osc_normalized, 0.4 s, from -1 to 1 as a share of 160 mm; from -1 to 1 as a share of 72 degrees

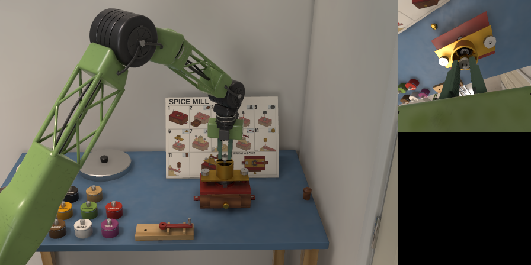R 901 -78 160, 0 0 -100, 48 -88 0, 20. Base. Camera -285 -900 1002, 70 55 -46, 61 -79 -1

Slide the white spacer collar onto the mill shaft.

[0.000, 0.000, -0.026, 0.000, 0.000, 0.000, 1.00, 0.000, 0.000, 0.000]
